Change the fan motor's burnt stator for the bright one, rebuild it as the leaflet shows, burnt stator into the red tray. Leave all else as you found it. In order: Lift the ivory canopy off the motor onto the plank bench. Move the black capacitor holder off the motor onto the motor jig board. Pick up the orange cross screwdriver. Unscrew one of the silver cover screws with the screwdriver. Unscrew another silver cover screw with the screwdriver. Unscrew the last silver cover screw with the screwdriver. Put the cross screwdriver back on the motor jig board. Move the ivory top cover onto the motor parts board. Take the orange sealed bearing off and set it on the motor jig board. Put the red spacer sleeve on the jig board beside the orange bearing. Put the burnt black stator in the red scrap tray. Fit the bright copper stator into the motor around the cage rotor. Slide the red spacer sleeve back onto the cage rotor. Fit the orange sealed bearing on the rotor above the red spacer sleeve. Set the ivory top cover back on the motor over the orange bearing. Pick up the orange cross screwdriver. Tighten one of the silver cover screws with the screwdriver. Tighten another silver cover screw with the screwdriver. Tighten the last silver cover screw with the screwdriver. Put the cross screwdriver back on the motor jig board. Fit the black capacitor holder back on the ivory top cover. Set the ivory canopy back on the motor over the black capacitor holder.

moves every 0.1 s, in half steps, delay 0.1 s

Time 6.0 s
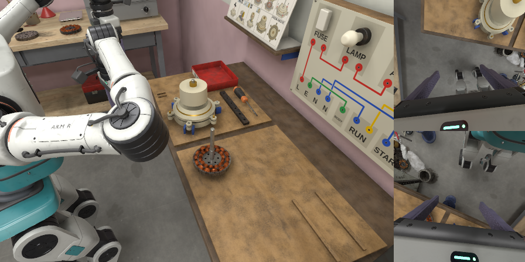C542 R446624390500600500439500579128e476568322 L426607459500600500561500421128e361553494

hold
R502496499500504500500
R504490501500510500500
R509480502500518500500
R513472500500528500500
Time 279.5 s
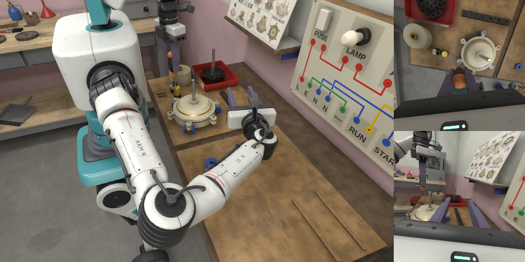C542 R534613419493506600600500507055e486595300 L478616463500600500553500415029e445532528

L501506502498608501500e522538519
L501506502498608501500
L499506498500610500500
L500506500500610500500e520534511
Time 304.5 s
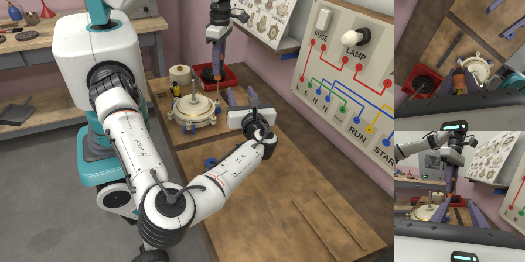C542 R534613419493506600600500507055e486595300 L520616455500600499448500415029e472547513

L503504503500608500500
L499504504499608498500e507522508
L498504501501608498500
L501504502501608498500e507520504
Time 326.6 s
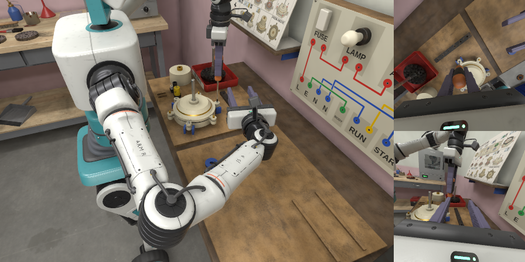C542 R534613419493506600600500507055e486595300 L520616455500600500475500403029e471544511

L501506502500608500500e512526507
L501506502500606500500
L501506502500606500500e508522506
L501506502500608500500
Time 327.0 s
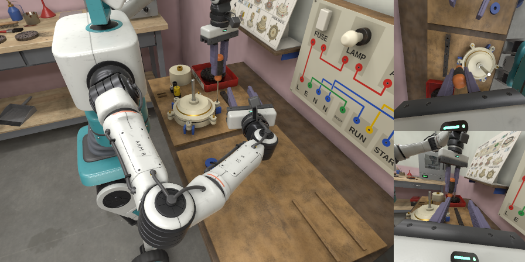C542 R534613419493506600600500507055e486595300 L520616455500600500413500451029e473549513

L501506502500608500500
L501506502500608500500e509520503
L501506502500608500500
L501506502500608500500
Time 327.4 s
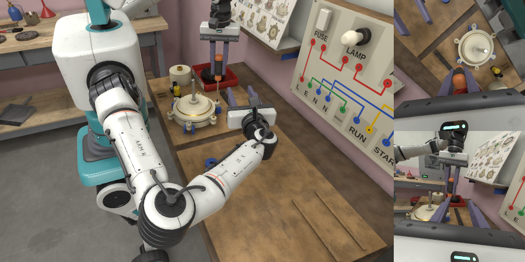C542 R534612419493506600600499507055e486595300 L520616455500600500404500529029e474554514

L501506502500608500500e507520502
L500506500500608500500
L500504500500608500500e504514501
L500504500500608500500
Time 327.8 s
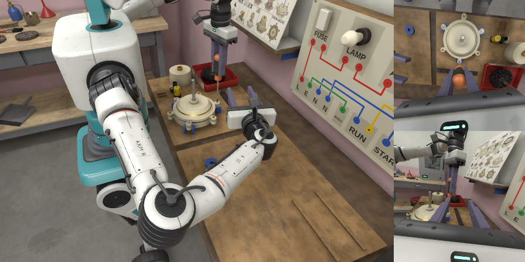C542 R534613419493506600600500507055e486595300 L520616455500600500455500589029e476558515

L500504500500600500500
L500498500500562500500
L500492500500516500500
L500492500500460500500e496486499
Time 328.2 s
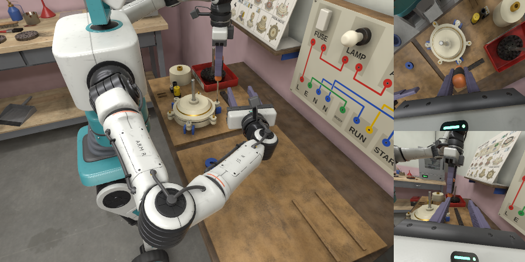C542 R534613419493506600600500507055e486595300 L520616454500600500510500599029e477561514

L500496500500416500500e494480500
L500498500500396500500
L502498501500394500500
L501500502500394500500e493482498
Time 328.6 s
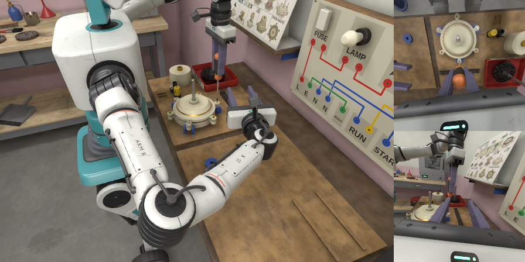C542 R534613419493506600600500507055e486595300 L520615454500600500450500587029e476558514

L501500502500394500500
L500498500500394500500e491478498
L500500500500394500500
L500500500500394500500
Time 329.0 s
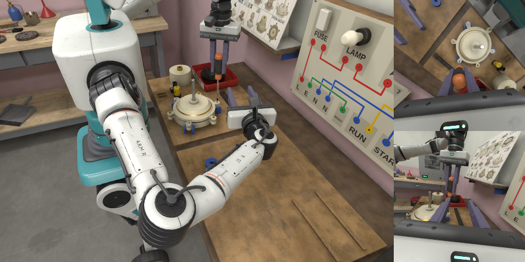C542 R534613419493506600600500507055e486595300 L520615455500600500403500524029e474554514

L498500501500394500500e492478494
L499498502500394500500
L498498501500394500500e491476492
L499500498500394500500
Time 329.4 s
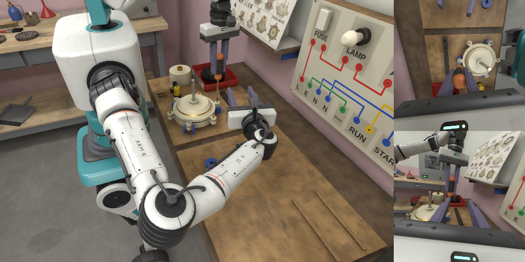C542 R534613419493506600600500507055e486595300 L520615455500600500410500456029e473550513

L502500499501394502500e492476488
L500500500500394500500
L500498500500394500500
L498500501500394500500e488474489
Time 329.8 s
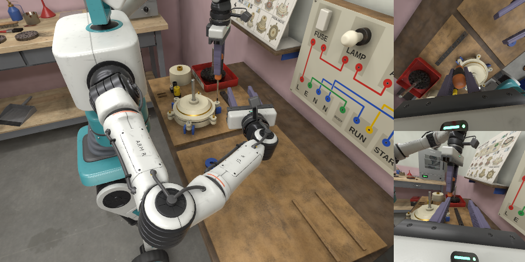C542 R534613419493506600600500507055e486595300 L520615455500600500479500402029e471544511

L500500500500392500500
L500498500500394500500e487472485
L500498500500394500500
L500500500500394500500e486472481
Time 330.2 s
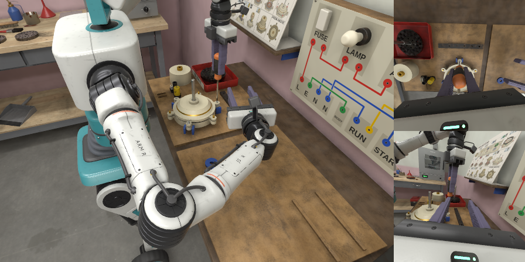C542 R534613419493506600600500507055e486595300 L520615455500600500557500418029e468539508

L499500498500394500500
L499498498500394500500e485472477
L500500500500402500500
L501506502500438500500
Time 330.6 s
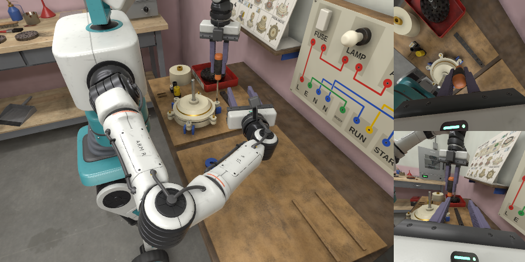C542 R534613419493506600600500507055e486595300 L520615455499600500599501483029e465533504

L498512501499486498500
L500510500500542500500
L500506500500588500500e513522517
L498506501500608500500
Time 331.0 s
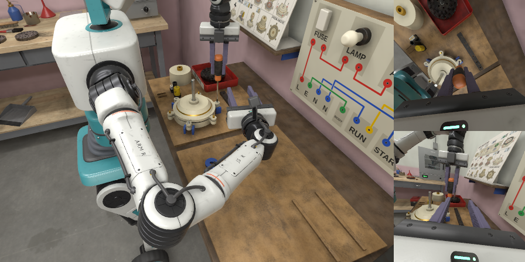C542 R534613419493506600600499507055e486595300 L520616455500600500598500479029e465533503

L498506501500610500500
L502506499501610502500e516532520
L501506502501612502500
L499506502500612500500e512530519
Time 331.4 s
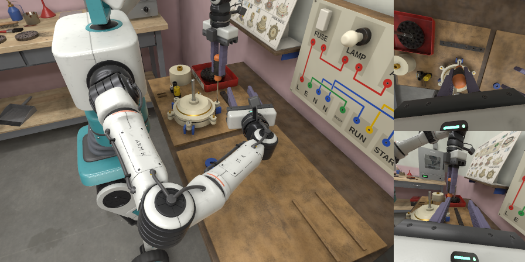C542 R534613419493506600600499507055e486595300 L520616455500600500551500414029e468538508

L499506502500612500500
L502506501501612502500e514528511
L502506501501610502500
L501506502500610500500e511526509
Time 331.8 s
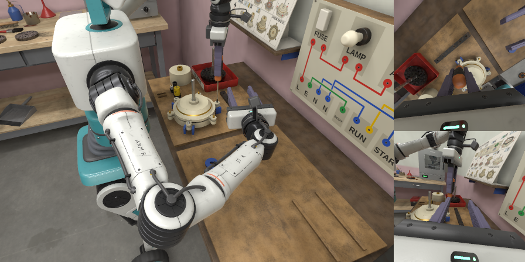C542 R534613419493506600600500507055e486595300 L520616455500600500481500402029e471544511

L501506502500604500500
L501506502500566500500
L501506502500524500500
hold
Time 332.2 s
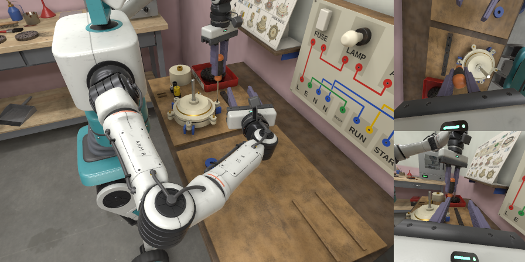C542 R534613419493506600600500507055e486595300 L520616455500600500423500436029e472549513

hold
L500506500502540499500
L500506500502574499500e508514500
L501506502500554500500
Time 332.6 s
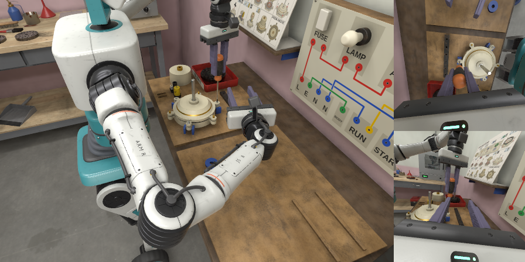C542 R534613419493506600600499507055e486595300 L520616455500600500412500453029e473550513

L501506502500520500500
hold
hold
L501506502500524500500
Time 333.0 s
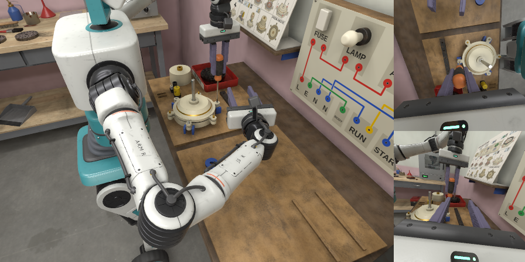C542 R534613419493506600600499507055e486595300 L520616455500600500406500466029e473551514

L501506502500542500500
L501506502500532500500
hold
hold
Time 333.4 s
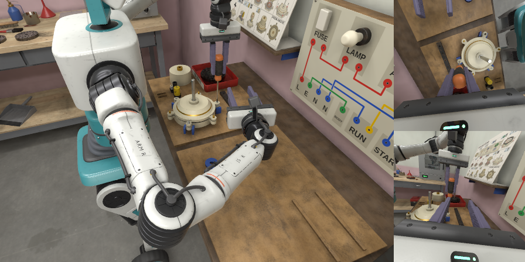C542 R534613419493506600600500507055e486595300 L520616455500600500401500484029e474552514

L500506500502516499500
L500506500502526499500
L501506502500520500500
hold
